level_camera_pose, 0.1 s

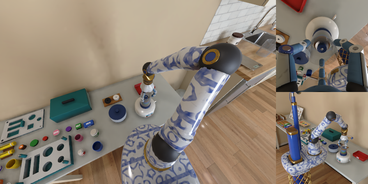R 60 632 448, 0 100 0, 51 0 -86, 74, tips 0 -44 146, 38 21 146, -41 23 146. Base. Head -17 53. Camera 830, 0 80 61, 100 0 0
R515658362500600500551500414074t500500500i500500500m500500500 B500500500 E500500

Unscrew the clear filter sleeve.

R515658362500600500548500412059t500514497i482491496m517490496
